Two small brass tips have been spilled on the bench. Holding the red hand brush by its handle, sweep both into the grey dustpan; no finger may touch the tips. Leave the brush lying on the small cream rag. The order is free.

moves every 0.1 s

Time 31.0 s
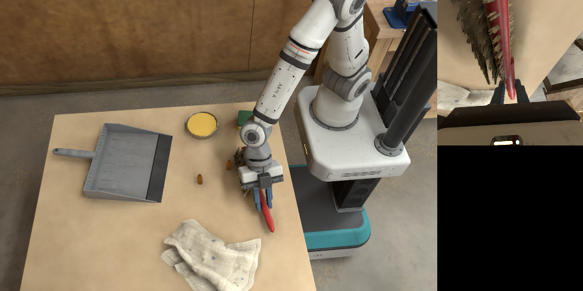C555 R530745364512585448597500523022e564619428

R467500493498509500500
R466497493499510500500
R466498494500510500500
R466499496500510501500
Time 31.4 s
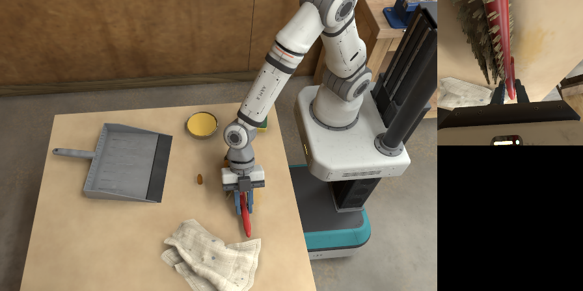C555 R516745361505583445600500509022e558622426

R466499498500509501500
R466497499499508500500
R466497500499507500500
R466498501500506501500
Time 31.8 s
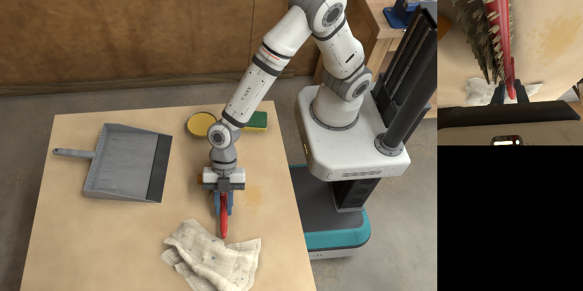C555 R501744361498582443600500497022e552625426

R466498502500505501500
R467498504500504500500
R467498505500503500500
R467498506
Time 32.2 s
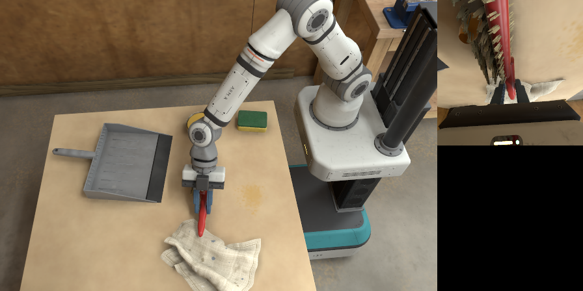C555 R487744362495582443600500492022e546628427

R467499506
R468501507501499500500
R474501506501498500500
R480499505
